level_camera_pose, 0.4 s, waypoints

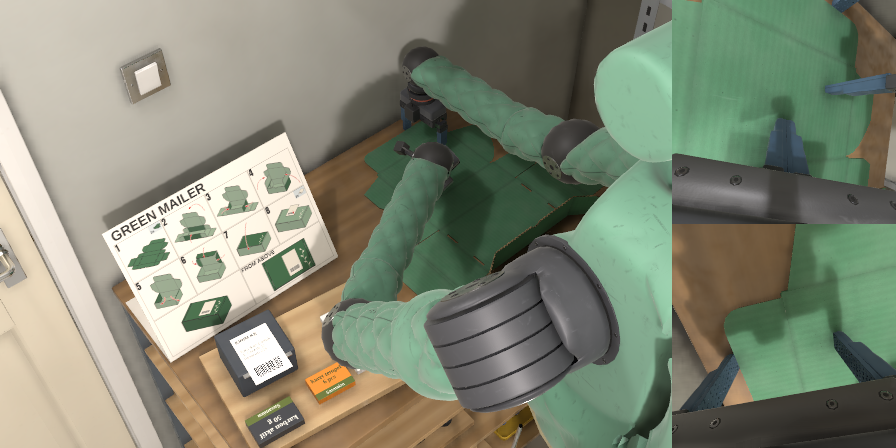R 110 1499 1571, 3 100 -3, 63 -4 -78, 110. L 128 1497 1432, 9 81 58, 76 -43 49, 0. Base. Camera 1515, -5 75 66, 100 7 0
R528875643503600497563496422110 L532874608509581558576457549000 B500500500

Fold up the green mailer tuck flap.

R529872641505600494563492422110 L532878608508582557576458549005
